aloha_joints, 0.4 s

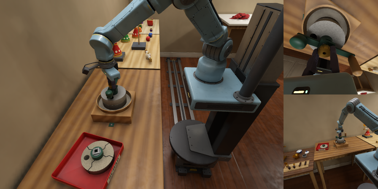R joints -43 44 -33 90 11 63 125, 581 214 165, 0 0 -100, 63 -78 0, 31. Torso joints 543. Base. Camera 383 767 557, 7 -77 -64, -100 -8 -2
[-0.749, 0.775, -0.576, 1.579, 0.199, 1.091, 2.173, 0.42, 0.543, 0.000, 0.000, 0.000]

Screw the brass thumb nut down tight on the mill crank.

[-0.695, 0.765, -0.488, 1.559, 0.125, 1.072, 1.933, 0.63, 0.543, 0.000, 0.000, 0.000]
